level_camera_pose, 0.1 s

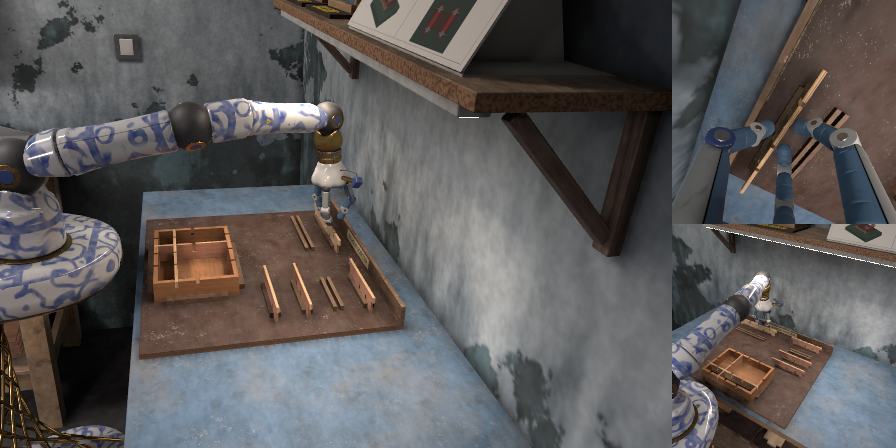R 22 587 1323, 9 100 3, -96 10 -26, 26, tips 0 -21 146, 18 11 147, -18 11 147. Base. Camera 666, 2 42 91, 100 -6 0
R506647581509600503404510474026t500500500i500500500m500500500 B500500500

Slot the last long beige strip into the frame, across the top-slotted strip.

R504650580509600503404510474023t500502500i497498500m502498500
